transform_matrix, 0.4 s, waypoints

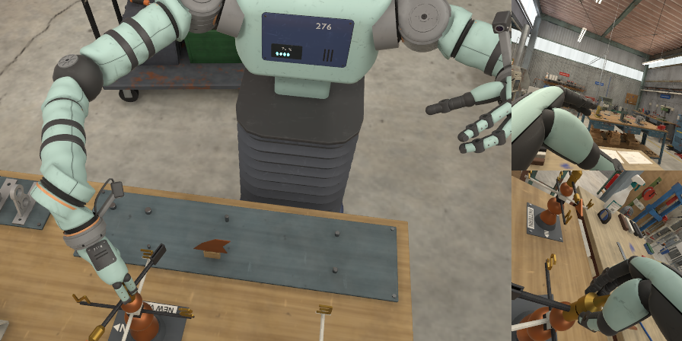R 631 -257 222, -1 -1 -100, 73 68 -1, 18, tips 11 23 104, 20 54 106, 5 55 105. L 505 195 565, 34 -89 -29, -88 -20 -42, 81, tips 13 10 103, 18 -89 104, 3 -89 105. Base. Camera 943 22 997, -61 -9 -79, -15 99 0
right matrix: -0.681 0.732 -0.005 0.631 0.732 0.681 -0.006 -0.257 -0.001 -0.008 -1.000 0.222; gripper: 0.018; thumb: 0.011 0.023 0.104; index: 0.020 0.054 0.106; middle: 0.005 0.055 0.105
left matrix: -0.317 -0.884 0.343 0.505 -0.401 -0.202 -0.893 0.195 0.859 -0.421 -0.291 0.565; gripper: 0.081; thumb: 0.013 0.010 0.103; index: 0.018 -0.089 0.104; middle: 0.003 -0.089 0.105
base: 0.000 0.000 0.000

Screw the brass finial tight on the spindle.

right matrix: 0.108 0.994 -0.002 0.631 0.994 -0.108 -0.002 -0.255 -0.002 -0.001 -1.000 0.222; gripper: 0.003; thumb: 0.015 0.039 0.099; index: 0.019 0.046 0.102; middle: 0.005 0.047 0.102
left matrix: -0.315 -0.885 0.343 0.506 -0.402 -0.203 -0.893 0.196 0.860 -0.419 -0.292 0.565
